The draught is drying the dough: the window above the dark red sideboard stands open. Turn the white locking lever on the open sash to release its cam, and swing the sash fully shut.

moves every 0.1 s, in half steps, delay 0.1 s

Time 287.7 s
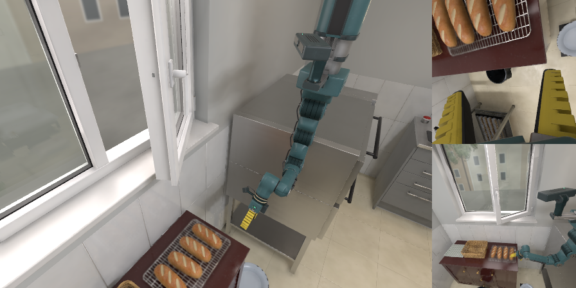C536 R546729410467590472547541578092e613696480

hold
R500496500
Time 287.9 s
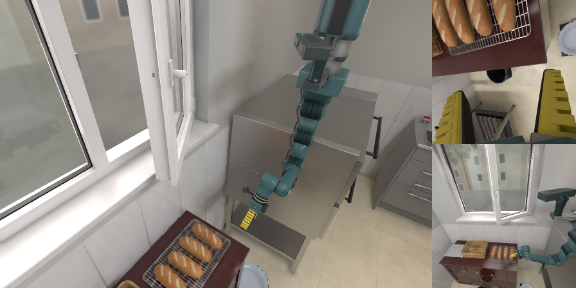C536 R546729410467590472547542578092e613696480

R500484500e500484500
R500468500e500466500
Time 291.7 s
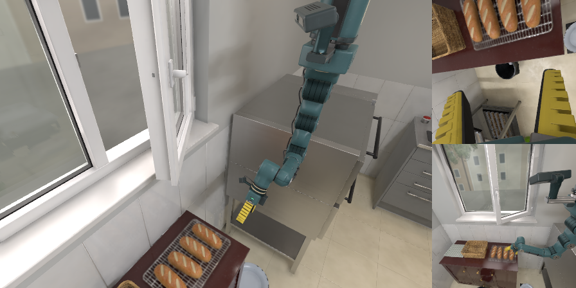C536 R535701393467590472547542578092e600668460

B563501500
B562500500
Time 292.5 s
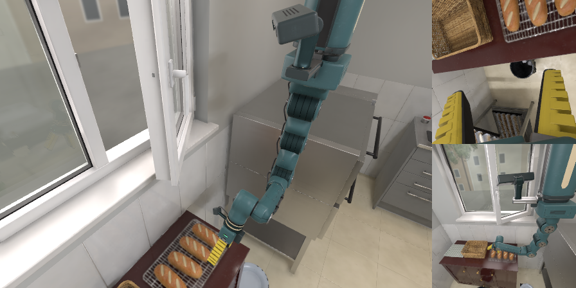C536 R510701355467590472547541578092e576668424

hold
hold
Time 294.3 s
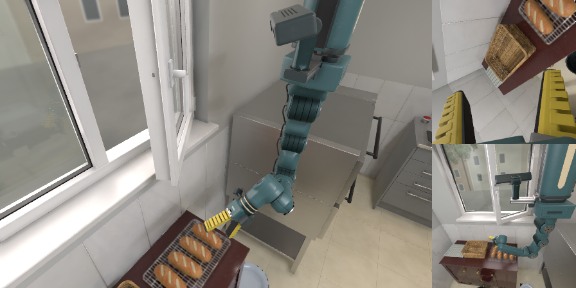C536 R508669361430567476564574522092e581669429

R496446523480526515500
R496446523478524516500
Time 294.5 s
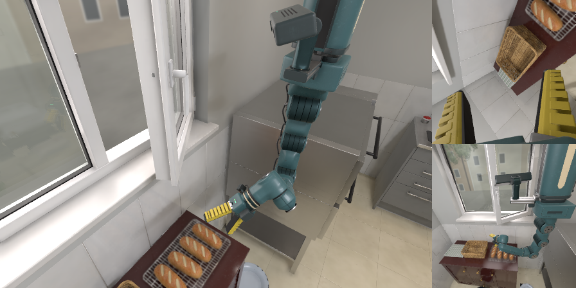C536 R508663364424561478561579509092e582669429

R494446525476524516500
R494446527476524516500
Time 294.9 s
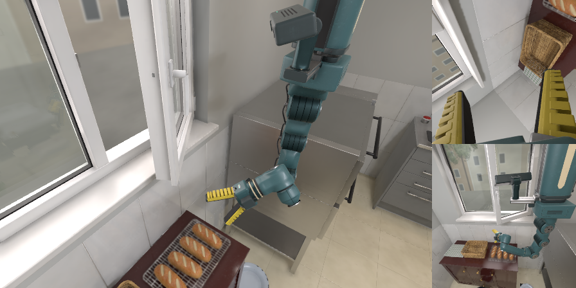C536 R507651369414548482551585484092e582669431

R495446529476522516500
R495446529476520516500
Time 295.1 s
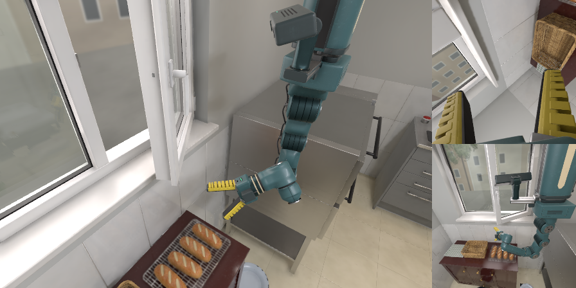C536 R506645373410542485544585472092e582669431

R495446529474518516500
R493446532475518518500
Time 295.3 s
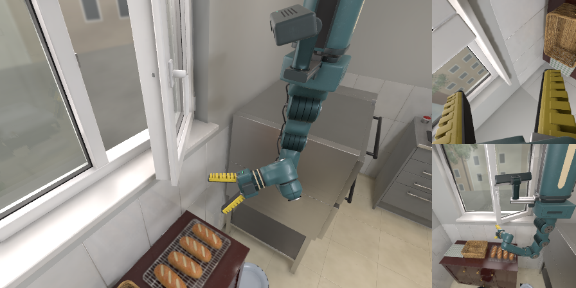C536 R505639376407535488537584461092e582669431

R493446532475518518500
R493446530473516519500
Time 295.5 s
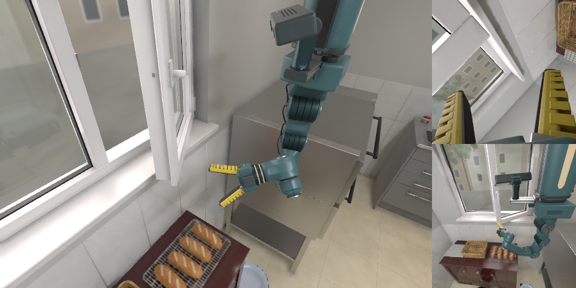C536 R504633379404528491528582450092e582669431

R493444530473516521500
R493444532473516521500
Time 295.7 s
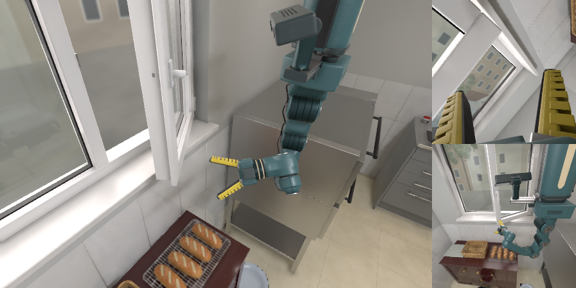C536 R504627383402520494519578440092e582669431

R493444532473514521500
R493444530473512521500
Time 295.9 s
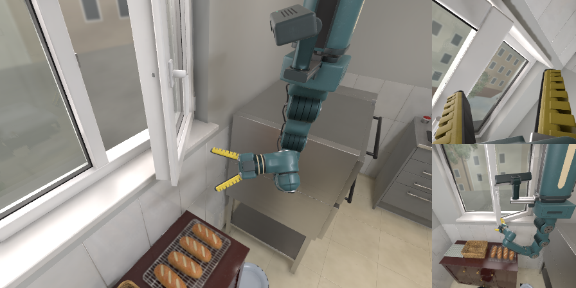C536 R503620386401512498510572431092e582669430

R493444530473512521500
R492444528473512522500
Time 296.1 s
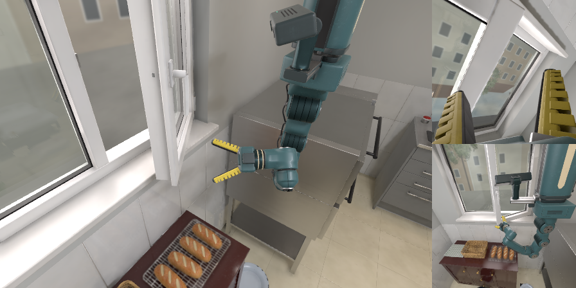C536 R502614389400505502502565424092e581668429

R490444528473512522500
R490442528473510522500
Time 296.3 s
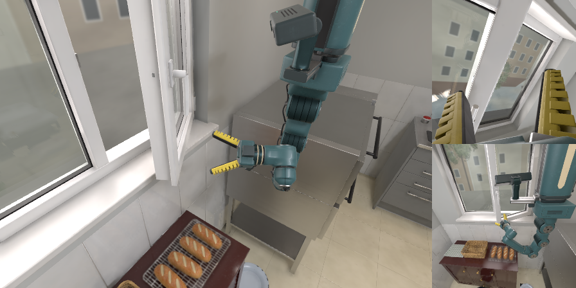C536 R501608393400497506493556418092e580668428

R492442526473508522500
R492442524474506524500
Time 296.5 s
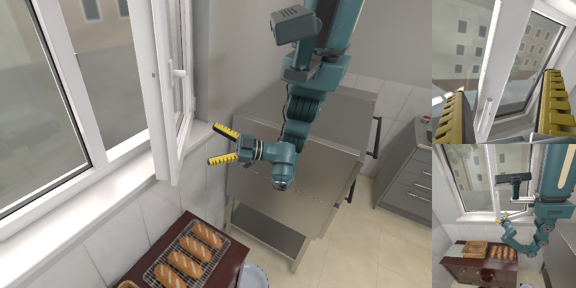C536 R500601395401489510486546413092e578668426

R489442522474506524500
R489440520474506524500
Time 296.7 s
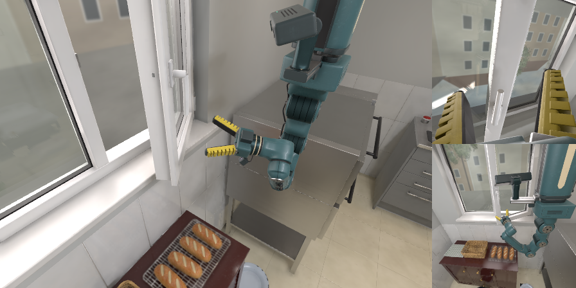C536 R499595398403482514481536409092e576667424

R489440518476506526500
R488440516476504526500
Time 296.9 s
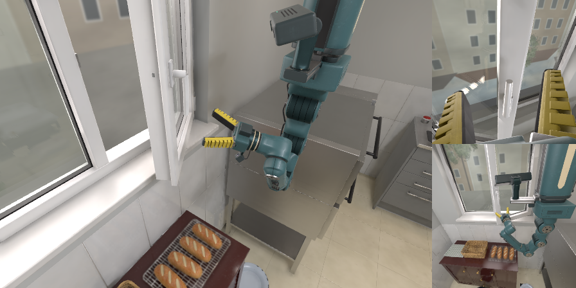C536 R497588400405474518475524406092e574666421

R488442514476502526500
R491448509479502524500
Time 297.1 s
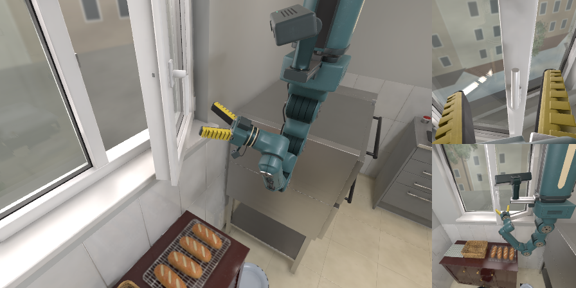C536 R496582402408467522473513405092e570665418

R493458505485500519500
R494470503490500514500
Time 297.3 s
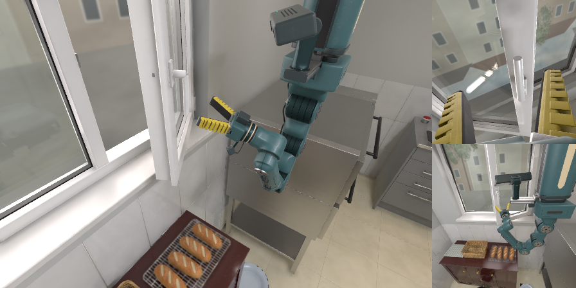C536 R495577402411462524472505404092e568663416

R496480503493500509500
R498490500497500505500
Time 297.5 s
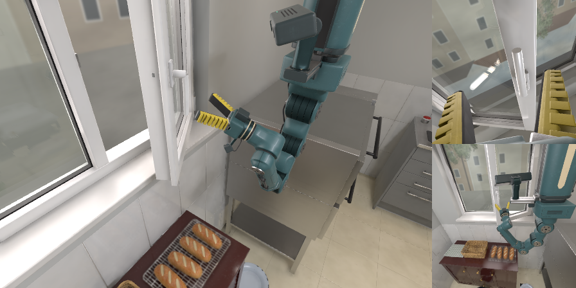C536 R495574402412459526472501404092e567663415

R498498500498500502500
hold
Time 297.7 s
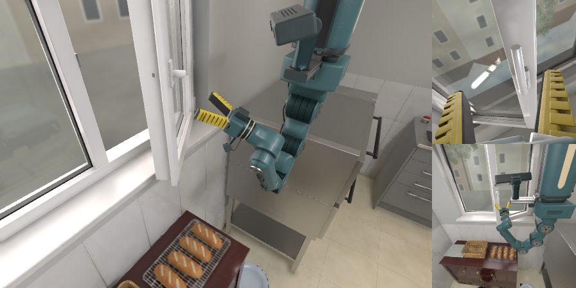C536 R495574402413459526472500404092e566662415

hold
R488500504
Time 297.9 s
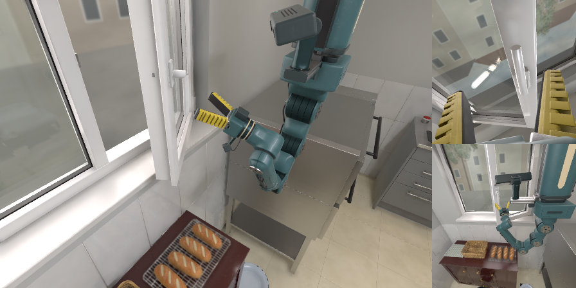C536 R495574402413459526472500404092e566663415

R475502506500498500500
R460502506500496500500
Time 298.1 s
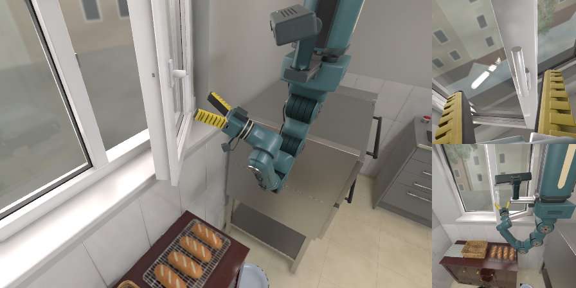C536 R492574403413459525472500404092e565662415

R453504508500496500500
R451504510500496500500
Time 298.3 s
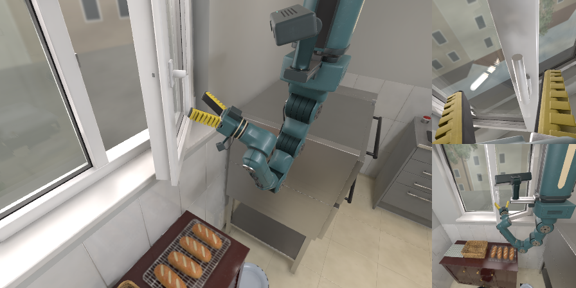C536 R486575404412458524474500404092e563662416

R455504511500496500500
R470502517500496500500
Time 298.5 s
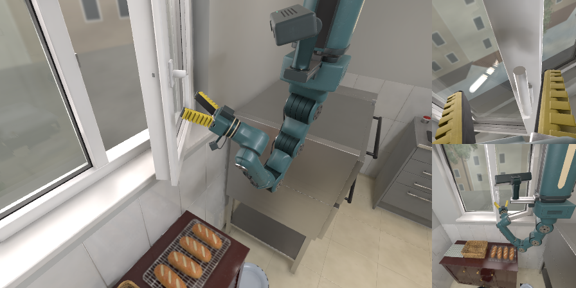C536 R481575405412458523475500403092e561662416

R488500526502498500500
R500496536512504496500
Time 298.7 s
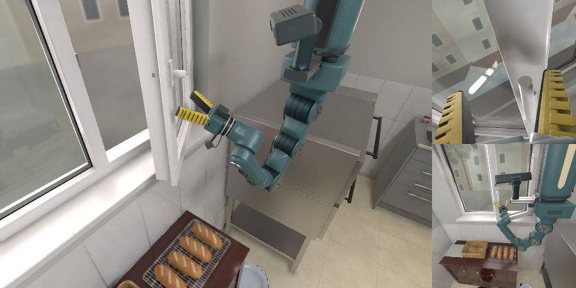C536 R480575408412458522476500403092e561662418

R505490544519510495500
R507486556527514492500
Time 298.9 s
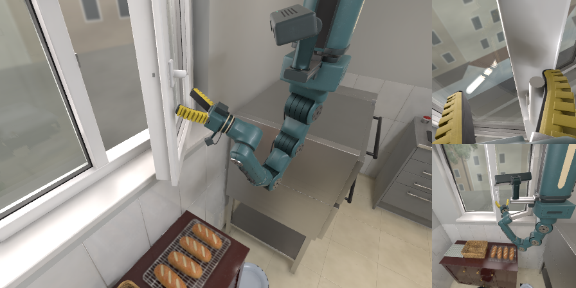C536 R480574410411459521474507404092e561662419

R507480560533516491500e491500509
R508474553535518492500e486496504
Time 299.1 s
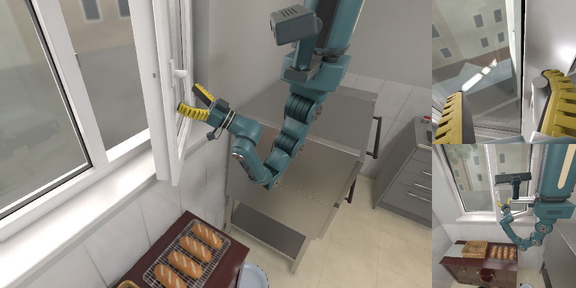C536 R480572415411459520470519406092e560661419

R507472547536518494500e486492502
R509468541534518495500e482488499
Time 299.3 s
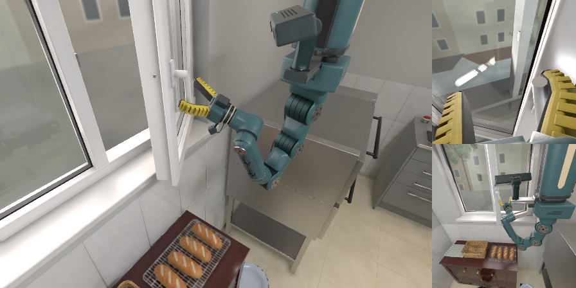C536 R481570418411459520466531411092e559661419

R508466539534518495500
R508462537534518495500
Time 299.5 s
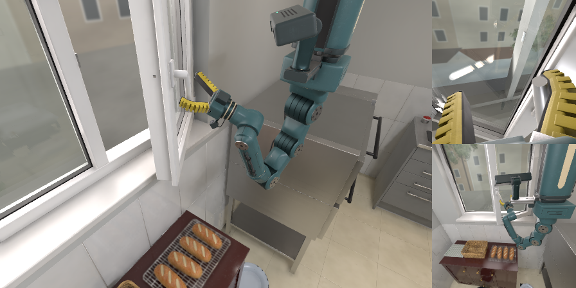C536 R481567420411460520462542418092e557659418

R508460537534518495500
R507458533532516495500
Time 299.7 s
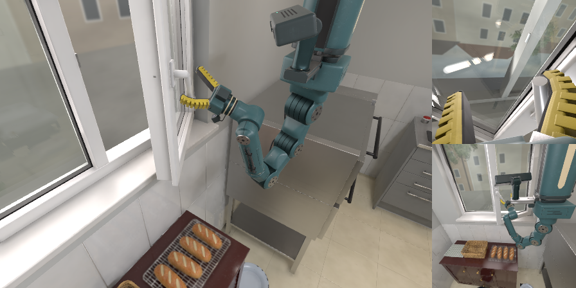C536 R482565422411460520459553425092e555657417

R507454531532516497500
R507452529532516497500
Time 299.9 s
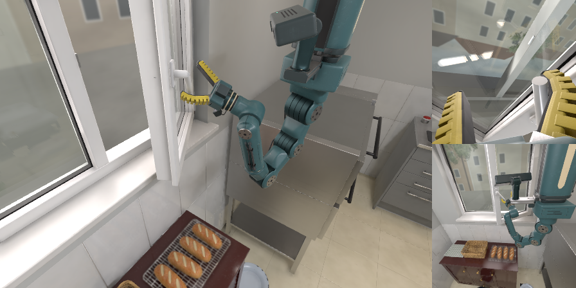C536 R482562424410461520458562434092e553655416

R508450527530516497500
R508448523530514499500
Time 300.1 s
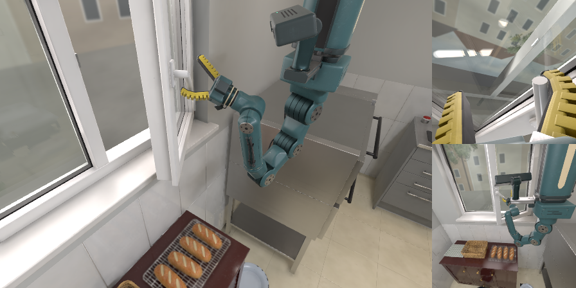C536 R482558425410461520457570444092e551652415

R507446521530514499500
R506444515530514499500
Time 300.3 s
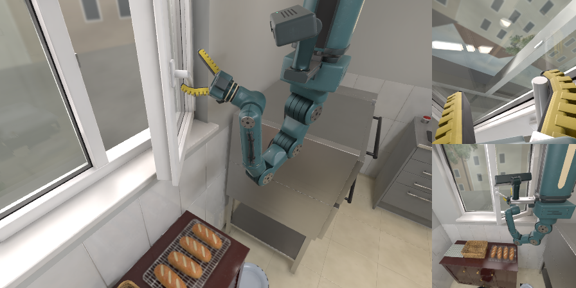C536 R482555426410461520456577454092e548650414

R508444513528514500500
R507442509528514500500
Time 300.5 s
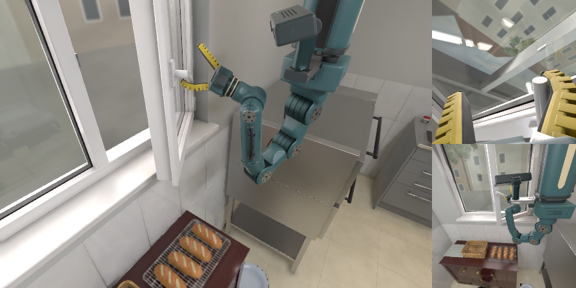C536 R482551427410460519456583466092e546646413

R507442505528514500500
R506442501526512500500
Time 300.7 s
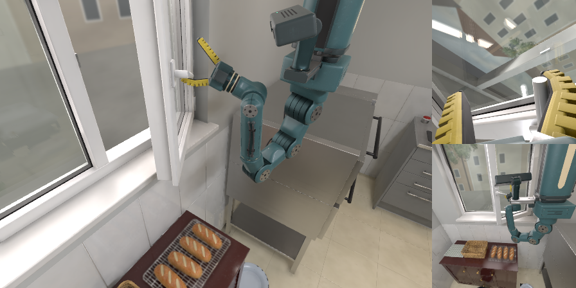C536 R482547427410460519457587478092e544643411

R506444497524512500500
R505448495520510501500
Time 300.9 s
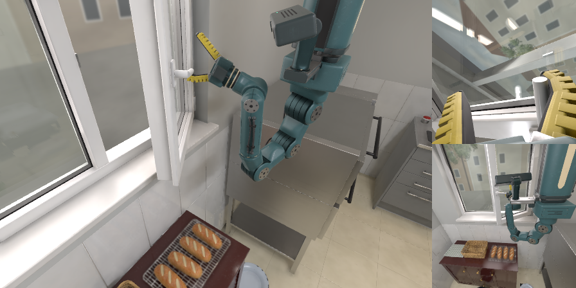C536 R482544426410460519458590490092e543640410

R505454495516508501500
R505460495511504502500
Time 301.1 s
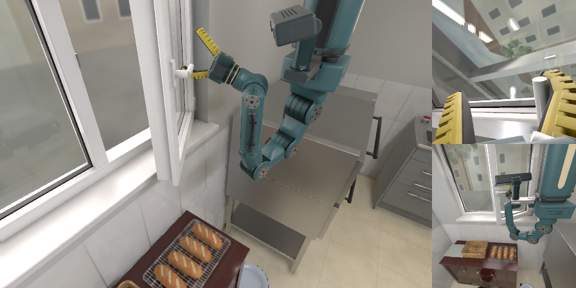C536 R482541426410460519459591499092e542637408

R505466495505502503500
R506472497501502504500
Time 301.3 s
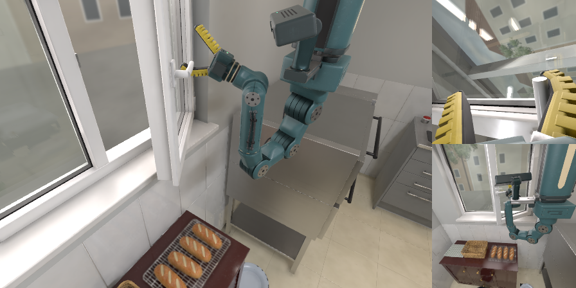C536 R482540425410460518460591503092e541636408

hold
hold
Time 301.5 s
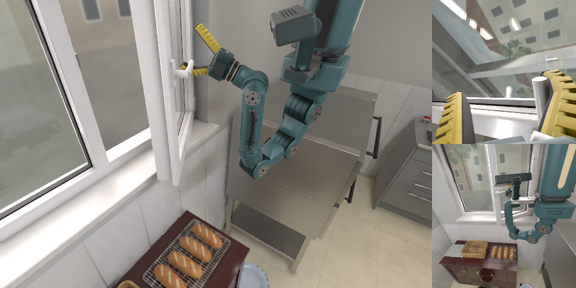C536 R482540425410460518460591504092e541636408

R511494492
R514510484
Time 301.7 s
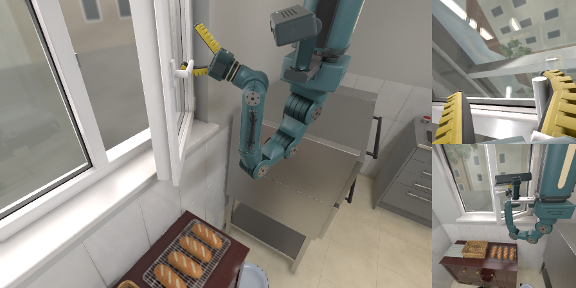C536 R482540425411459518459591504092e542637408

R514528461494498503500
R511540440
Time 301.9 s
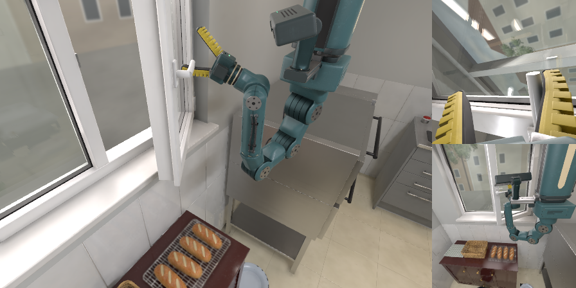C536 R484543421411458518457590502091e545640407

R506542426
R504532422
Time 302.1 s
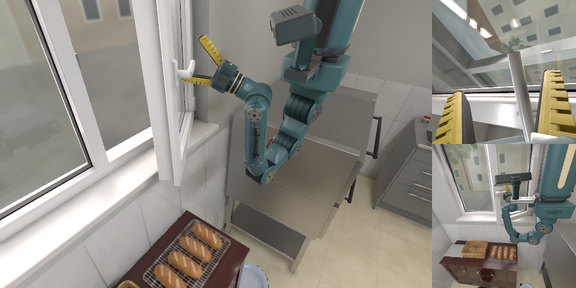C536 R485547413411458519458591502092e550644405

R501524427
R494518438500498500500
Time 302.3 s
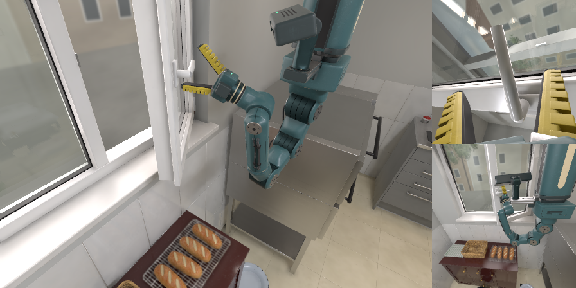C536 R485550405411458519458591501092e552645403

R489510457
R485506472
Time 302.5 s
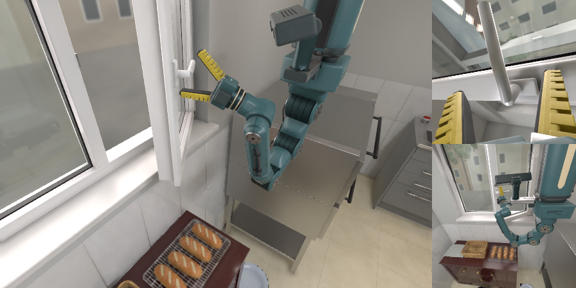C536 R484552400411458518458591501092e553646402

R480502487
R475500496502498500500
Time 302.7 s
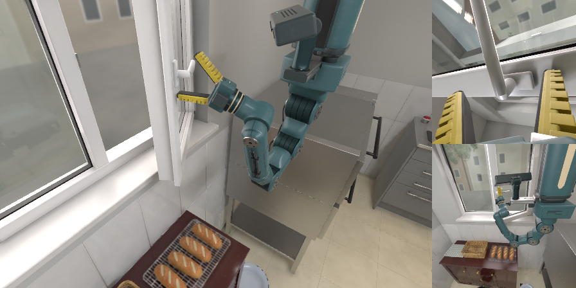C536 R482552399411458518458591501092e552646402

R470500501502500500500
R460500500502504500500
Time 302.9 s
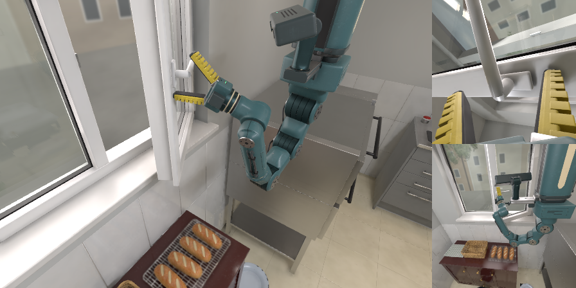C536 R479552398411458518458591502092e550645403

R450500502502506500500
R442500503502508502500
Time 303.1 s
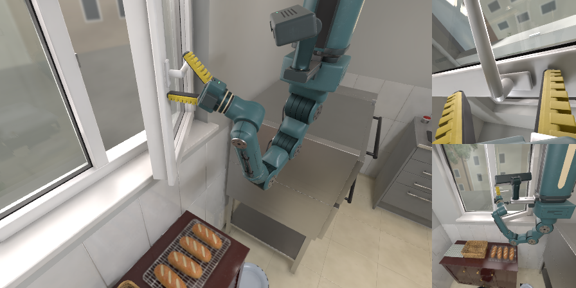C536 R473552399411459520458591503092e548644403

R436500504502510502500
R430500507504510499500
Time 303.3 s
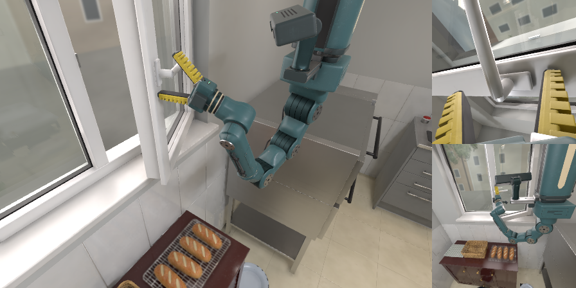C536 R466552399412458523458591505092e544642404

R427500510504510499500
R427500512504510499500
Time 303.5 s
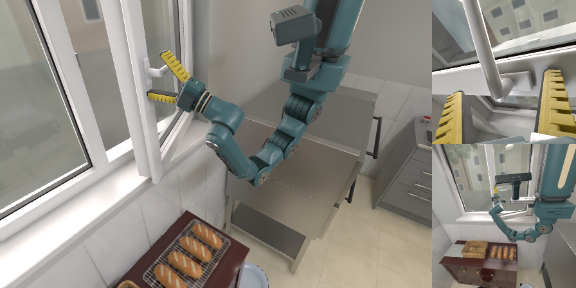C536 R458552400413458526459591508092e539640404

R427500514504510499500
R428500516502510500500
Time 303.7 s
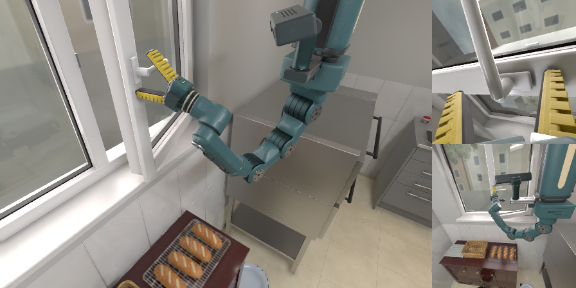C536 R450552401414458529459591511092e535637405

R428500520502510500500
R430500521504510499500
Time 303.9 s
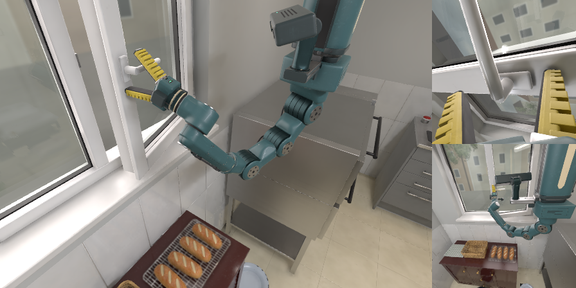C536 R442552403415458532460591513092e531634407

R433500523504510497500
R437500524504510497500
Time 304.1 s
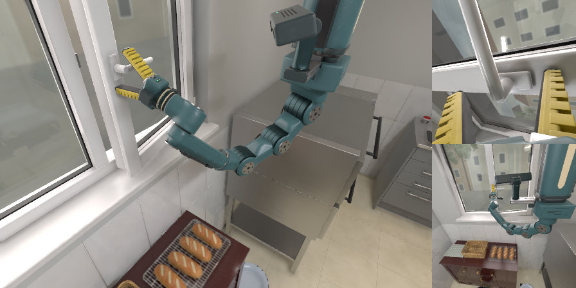C536 R434552406416458535461591516092e527630408

R443500523502508500500
R447500523502508500500
